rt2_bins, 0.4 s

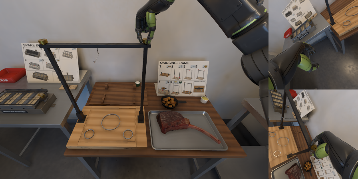R 553 -39 1299, 1 -1 -100, 77 64 0, 6, tips 12 33 124, 20 63 125, 7 44 70, -10 41 62, -22 41 56. L 180 580 1024, -1 -2 -100, -100 -9 2, 42, tips 15 -18 124, 24 -75 125, 7 -76 125, -10 -40 66, -22 -39 60. Base. Head 0 41. Camera 105 3 1436, 76 0 -65, 0 -100 0

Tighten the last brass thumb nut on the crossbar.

0 128 128 128 128 128 128 223 127 117 130 125 139 130 128 128 128 128 128 128 128 128 128 128 128 128 128 128 128 142 128 128 128 128 128 128 128 128 128 128 128 128 128 128 128 128 128 128 128 128
